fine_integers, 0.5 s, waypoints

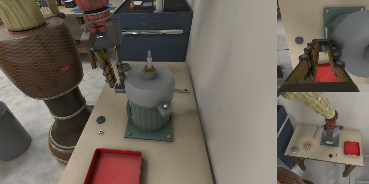R 592 -37 907, 8 4 -100, 89 44 9, 20. Camera 881 -316 1191, -45 60 -66, 83 55 -6
59212,-3700,90695,16255,26241,1175,1994

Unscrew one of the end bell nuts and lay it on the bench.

59575,-3671,90236,28179,13650,1439,1977
